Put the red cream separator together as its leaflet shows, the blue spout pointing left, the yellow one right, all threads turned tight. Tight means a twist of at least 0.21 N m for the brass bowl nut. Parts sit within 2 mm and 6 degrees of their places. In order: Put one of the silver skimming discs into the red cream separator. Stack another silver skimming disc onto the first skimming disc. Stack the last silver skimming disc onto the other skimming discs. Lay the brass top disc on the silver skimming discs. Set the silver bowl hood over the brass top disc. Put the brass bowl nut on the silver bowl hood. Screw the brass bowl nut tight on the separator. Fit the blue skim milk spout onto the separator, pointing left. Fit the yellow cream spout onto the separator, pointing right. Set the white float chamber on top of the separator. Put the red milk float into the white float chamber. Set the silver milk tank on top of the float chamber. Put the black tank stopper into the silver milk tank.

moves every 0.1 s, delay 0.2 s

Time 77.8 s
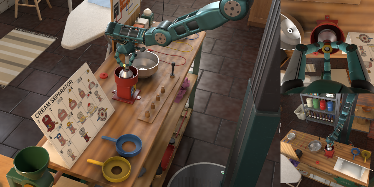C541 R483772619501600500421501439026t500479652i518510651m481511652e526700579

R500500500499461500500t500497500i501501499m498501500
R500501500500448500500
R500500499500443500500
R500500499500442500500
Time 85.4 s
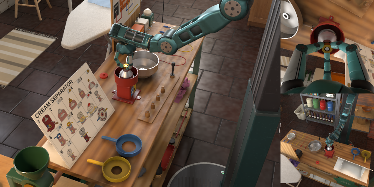C541 R483772619500600500438500422024t500480651i517510651m482510651e532709575

Rt500499500i501500500m499501500
R501499501500500500500t500498500i501501500m499501500
R500500501500483501500t500498500i501501499m498501499
R500500500500461501500t500497500i501501499
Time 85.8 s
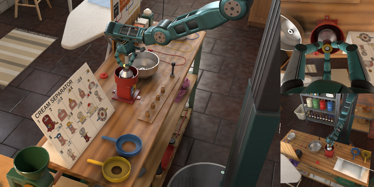C541 R483772620501600500420501440028t500478652i519511652m480511652e525699579

R500500499500447500500t500498500
R501500499500444500500
R500500499500443500500
R501501500500442500500t500499500i501501500m499501500
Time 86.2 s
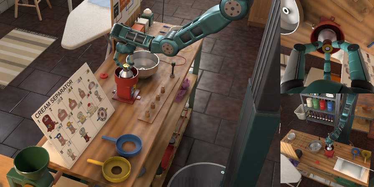C541 R483772620500600500464500407032t500475652i521512651m479512651e533710574

R501501501500442500500i502501501m498501501
R501501500500443500500t500499501m499501501
R500500500500458501500t500504501i496498501m504498501
R500499500500480501500t500506501i497498501m503498501
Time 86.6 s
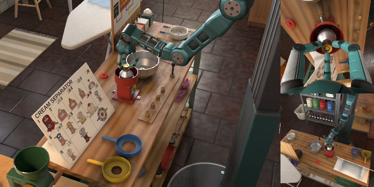C541 R483772620501600500544499410034t500474652i522512651m478513652e546720571

R500500500t500505500m504498500
Rt500501500i496498500m505497500
R500501500499516500500t500503499i498499499m504498499
R501501499500538500500t500512495i487492493m514492493
